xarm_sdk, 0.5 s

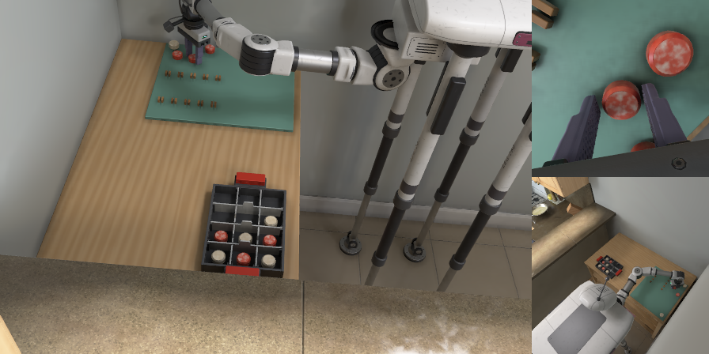R 802 -244 30, 1 0 -100, 69 -72 0, 41. Base. Camera 602 1287 1140, -4 -68 -74, -100 -3 8
arm.set_servo_cartesian([801.9, -244.0, 29.9, 179.8, -0.5, 43.7])
arm.set_gripper_position(317)
base.move(0.0, 0.0, 0.0)

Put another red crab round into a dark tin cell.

arm.set_servo_cartesian([801.8, -244.1, 29.9, 179.7, -0.5, 43.7])
arm.set_gripper_position(255)
